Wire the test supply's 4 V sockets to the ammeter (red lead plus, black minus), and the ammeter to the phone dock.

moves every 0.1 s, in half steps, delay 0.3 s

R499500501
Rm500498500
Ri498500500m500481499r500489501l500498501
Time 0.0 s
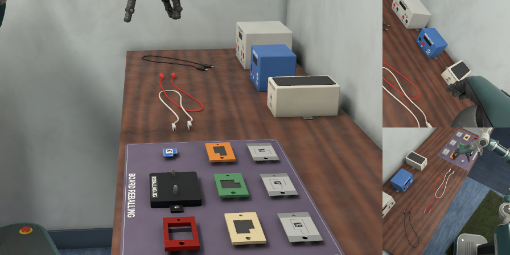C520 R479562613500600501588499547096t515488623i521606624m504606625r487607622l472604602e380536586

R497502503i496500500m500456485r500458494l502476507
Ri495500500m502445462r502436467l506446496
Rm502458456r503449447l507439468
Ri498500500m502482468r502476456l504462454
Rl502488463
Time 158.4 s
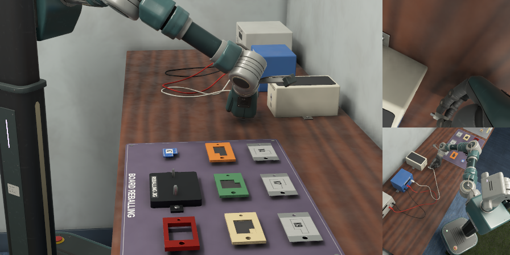C520 R543620630507508599489599493004t514536625i524554626m506556625r490543556l478541551e465544594

R517506507t502515495i498492497
R511506506t502516494m500494496
R504506504i498492497m500495497
hold
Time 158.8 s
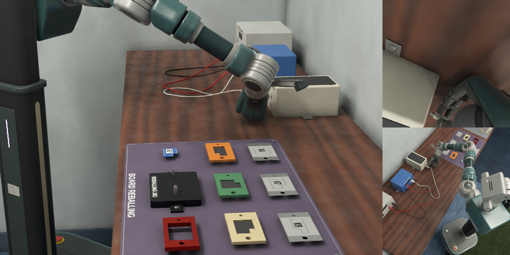C520 R549620631508507600487599494003t514536625i524554625m505555625r490543556l478541551e470547596

hold
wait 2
R496506504
R498506504
R501506504
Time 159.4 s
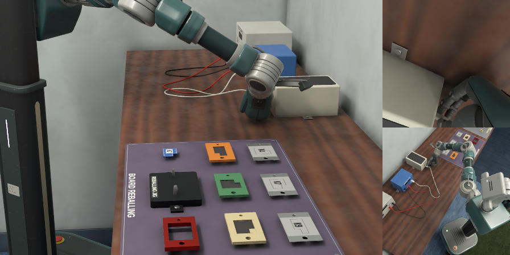C520 R550620631508507599487599494003t514536624i524554625m505555624r490543556l478541551e472548597

R501506504
hold
hold
hold
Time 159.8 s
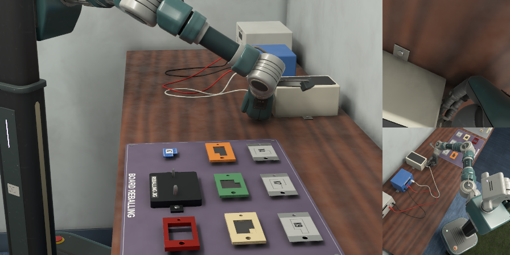C520 R551620631507507599487599494003t514536624i524554625m505554624r490543556l478541551e473548598

R488506505
R481506503
R473504503
R466500501
R472500501
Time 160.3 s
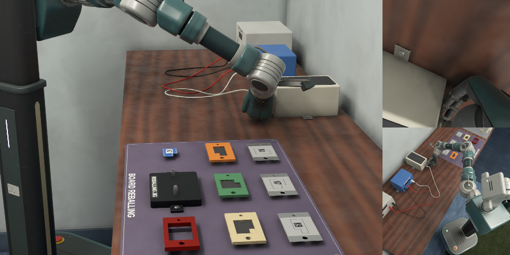C520 R550620631508507599488599494003t514536624i524554625m506554624r490543556l478541551e472548597

Rt501514496m500496498
Rt501511497i498494498m500497499
hold
Rm500496498
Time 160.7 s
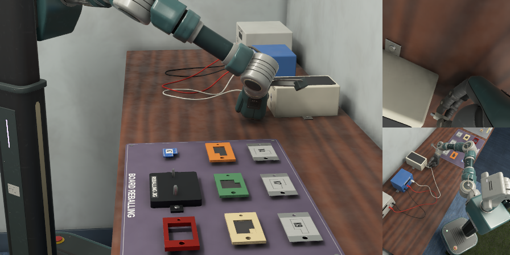C520 R547620630508506600488599495004t514536624i524554625m506556625r490543556l478541551e469546596

Ri499493497
R494504505
R495504507
hold
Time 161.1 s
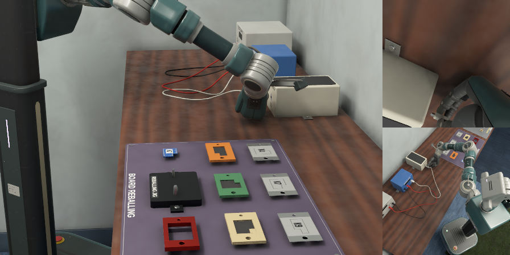C520 R547620630508506600488599495004t514536625i523554625m506556625r490543556l478541551e469546596

Rt502513496m500495498
Rm500496498
Rt502514495i498493497m500495497
R496504504501500504500t502516494i498492497m499494497
R497504506502500514500
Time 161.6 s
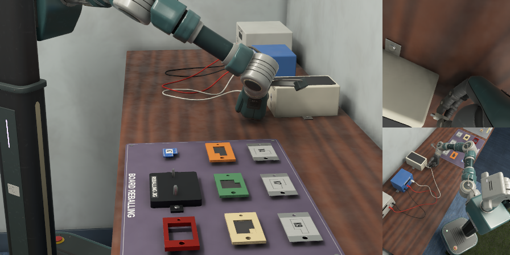C520 R547620631508506599487599495004t514536625i524553625m506556625r490543556l478541551e469546596

R498504507502500517500
R495504507
Rt502513496i498493497m500495498
Rt503515495i498492496m500494497
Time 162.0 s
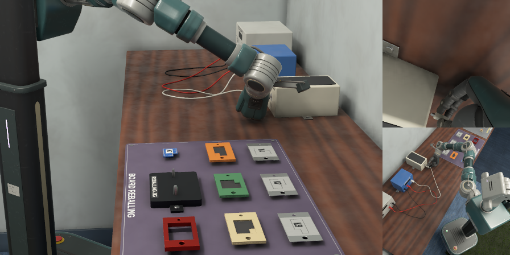C520 R548620631507507600480598495003t514537624i523554625m506556625r490543556l478541551e472547597

Rt502511497i499494497m500496498
Ri499494498
R496504504
R500502503
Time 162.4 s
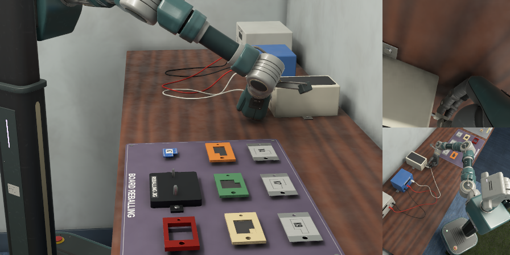C520 R548620631507506600480598495004t514536624i523554625m506556625r490543556l478541551e472547598

R504502504t502512496
R504504507
R501504507
Ri499493497
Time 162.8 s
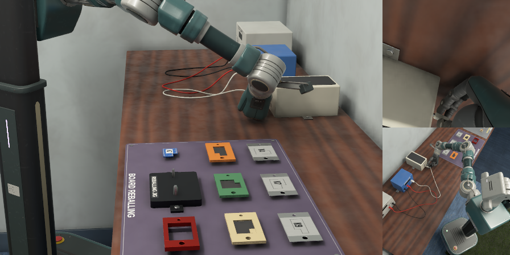C520 R549620631507506600480598495004t514536625i523554625m506556625r490543556l478541551e474547598

Rt502513496i498492497m500495498
Rt503515495m500494497
Rt503514495i498493497
R490502504t502511496i499494497m500496498
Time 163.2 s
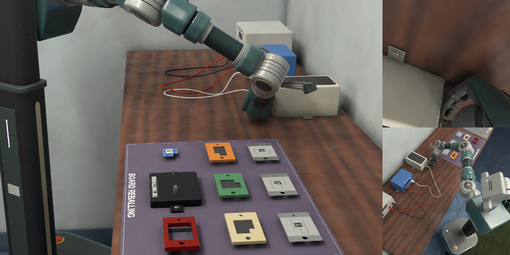C520 R551620631507507600480598495004t514536624i524554625m506556625r490543556l478541551e475548599

Rt502513496i499493497m500495498
R491502502t502511497i499494498m500496499
R494502505m499496498
R495502507
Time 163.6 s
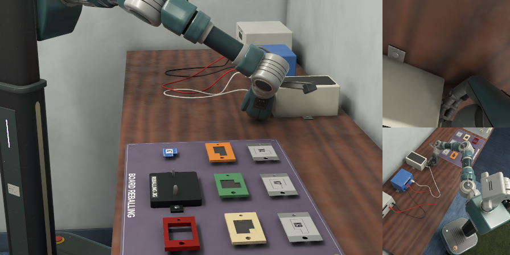C520 R551620631507506600480598495004t514536624i524554625m507556625r490543556l478541551e475548599

R495504507
R497504506
Rt503513496i498493497m500494498
Rt503514495i498492497m500494497
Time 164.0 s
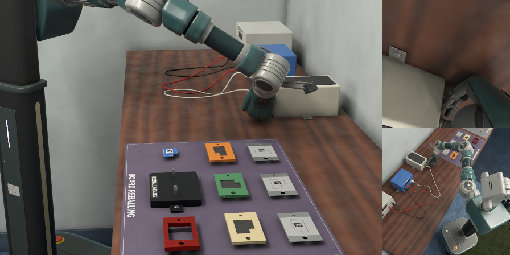C520 R551620631506506600480598495004t514537625i524554625m506556625r490543556l478541551e475548599

Rt504516495i498491497m500493497
hold
Rt505525489i498487494m499489494r499500501l500500501
Rt507537480i496480490m498483490
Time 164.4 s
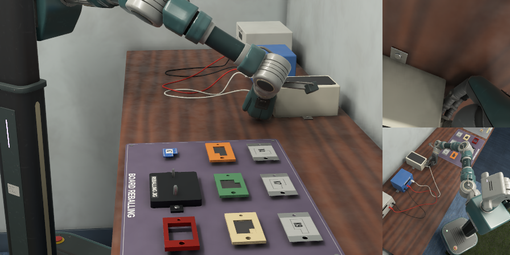C520 R552620630506506600480598495003t514537624i523554625m506556625r490543556l478541551e476548599

Rt508541476i495478488m498481489
R497504508501502499500t508541476r500501499l501500500
R500504508502502496500m496481489
R500504508500502494500m497480489
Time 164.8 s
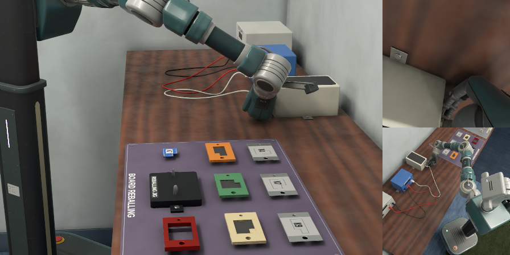C520 R551620630506507600480598495002t514538624i524553625m509556624r489543557l478541552e476548599

R501504510502502496500
hold
hold
hold
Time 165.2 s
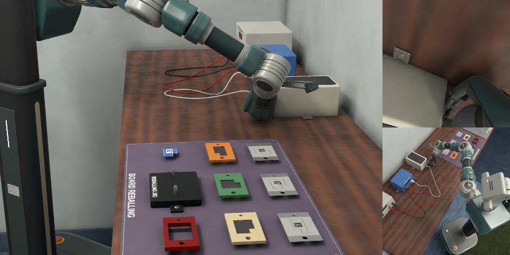C520 R552620631507507600483598495001t512538624i523553625m505556625r490543556l478542551e476549599

R502504509t511541475i495477487m499479487
R507502510
R512502511t511542474m499479487
R512502511i495476487
Rt509543474i495477489
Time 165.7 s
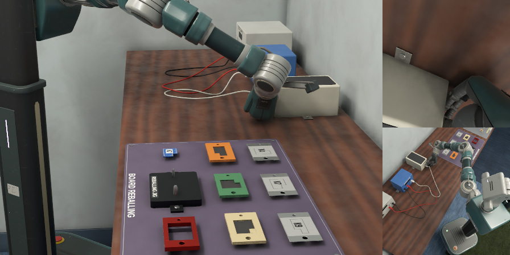C520 R553620631506506600483598495001t513538624i523554625m506555625r490543556l478542551e477549600

hold
hold
hold
R498504510t505524490i498488495m499489495
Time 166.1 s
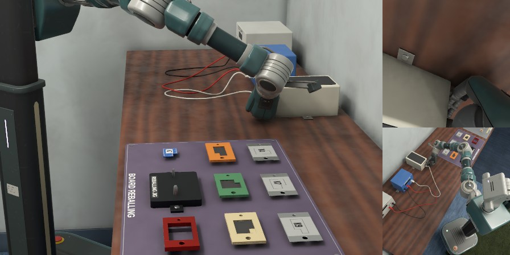C520 R553620631506507600482598495001t512539624i523553626m506556625r490543556l478542551e478550601

R488506508t500501500i499500500m500499500
R488506508t500499500i500501500m500501500
Rt500499500i499502500m500502500
Rt500500499i500502500m500504500
R490504507t500499499i500503500m500505500
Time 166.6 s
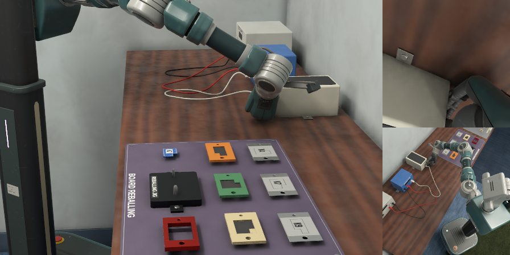C520 R553620631507506600483598495004t512535625i523554626m506555626r490543556l478542551e477549600

R488502492t502496499i500508499m500510499r500498503l500499502
R481498476t503496500i501509499m500511499r500499503l500498505
R471488462494502500500i501508500m500511500r500498506l500499504
R463478458486502499500i501503501m500510501
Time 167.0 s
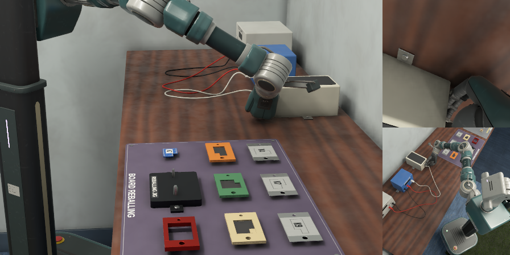C520 R553620631507507600483598495007t512534624i523556626m506556625r490543556l478541551e476549600

R463470474479500497500i500499500m500505501l500500502
R469466490473500497500t501500500i500497500m500496500r500500502
R473466500472500499500m500494500r500500502
R477470502477502499500r500500502l501500502
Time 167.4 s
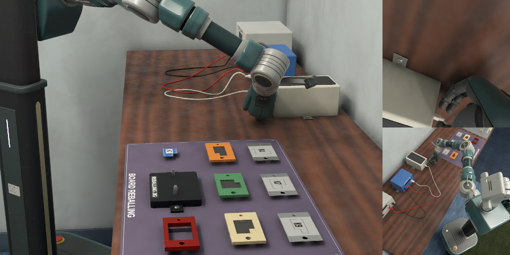C520 R549616623507514599484598488021t514531624i524565626m506568625r490541562l478540556e470541597

R486484502489500499500r500500502
R494496503497500500500
R498502504r500499501l500500501
Rl500499501
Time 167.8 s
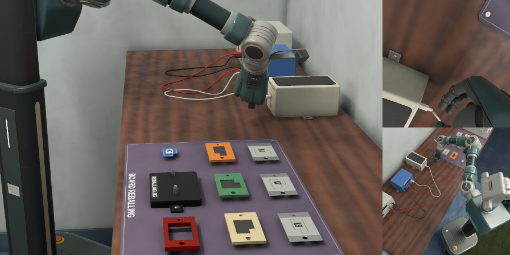C520 R545610621508531595486594470017t515531624i524562625m506563625r490541564l478540558e465530597

hold
hold
R484484503t500494500i500507500m500507500
R472466501
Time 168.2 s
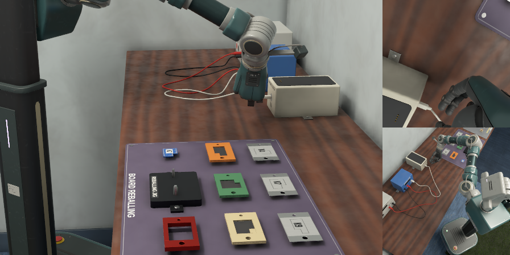C520 R545610621507531595486594470017t515531624i524562625m506563625r490540566l478539559e465530597

R453452499
R442448498
R432452496
R429458496500500500500
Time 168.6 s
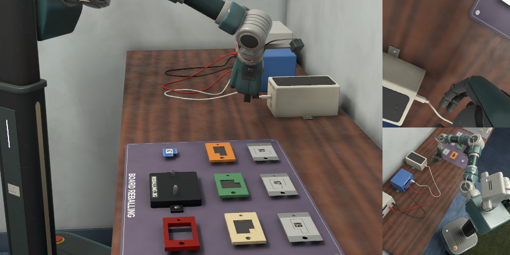C520 R538602621508531595486594470029t515525624i524569625m506569625r490540566l478539560e459524596

R435466497
R448474499e499496501
R470488503e520506501
R489498502
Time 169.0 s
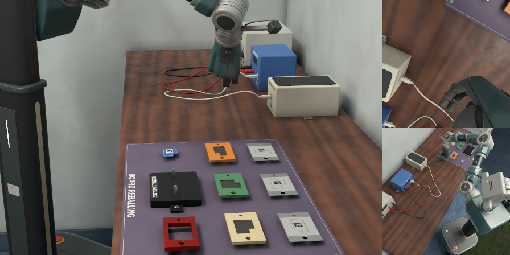C520 R526594620508532595486594470030t515525624i524569625m506570625r490540566l478539560e445516596

hold
hold
R495494494499502499500
hold
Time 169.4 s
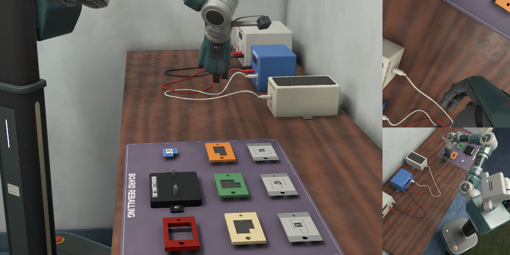C520 R523594621506531595486594470030t515525624i524569625m506570625r490540566l478539560e443514597

R495494494
hold
hold
hold
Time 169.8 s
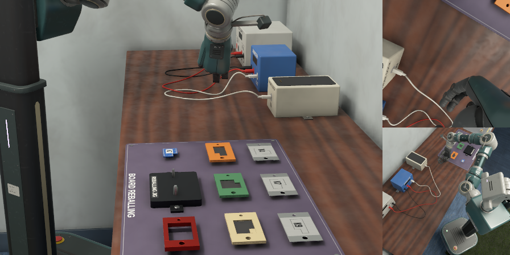C520 R523593621506531595486594470030t515525624i524569625m506570625r490540566l478539560e443514597

hold
hold
hold
hold
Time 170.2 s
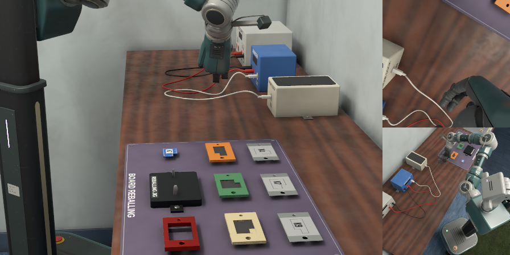C520 R523593621506531595486594470030t515525624i524569625m506570625r490540566l478539560e443514597

hold
hold
hold
hold
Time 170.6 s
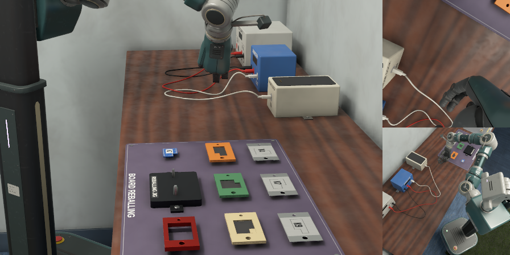C520 R523593621506531595486594470030t515525624i524569625m506570625r490540566l478539560e443514597

done
